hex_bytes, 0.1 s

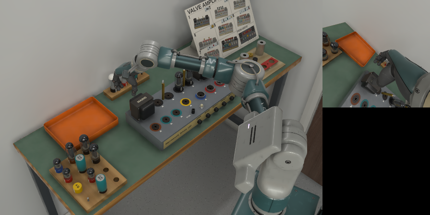R -129 940 1045, 2 100 -1, -81 2 59, 48, tips 14 15 124, 24 79 125, 6 78 125, -10 40 66, -21 40 59. Base. Camera 1175, 0 70 71, 100 0 0

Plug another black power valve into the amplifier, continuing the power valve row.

8997EF8217F97EB8F67EB800800800800800800800800800800800800800800800800800800
